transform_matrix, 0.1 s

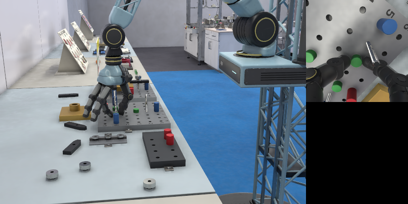R 615 139 44, 0 0 -100, 82 58 0, 20, tips 0 -23 176, 30 107 170, 0 20 178, -30 107 170. Base. Camera 522 1415 427, -4 -96 -27, -100 4 -1
matrix: -0.575 0.818 0.001 0.615 0.818 0.575 0.002 0.139 0.001 0.002 -1.000 0.044; gripper: 0.020; thumb: 0.000 -0.023 0.176; index: 0.030 0.107 0.170; middle: 0.000 0.020 0.178; ring: -0.030 0.107 0.170
base: 0.000 0.000 0.000

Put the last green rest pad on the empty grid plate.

matrix: -0.575 0.818 0.001 0.615 0.818 0.575 0.002 0.140 0.002 0.002 -1.000 0.046; gripper: 0.022; thumb: 0.000 -0.025 0.176; middle: 0.000 0.021 0.178
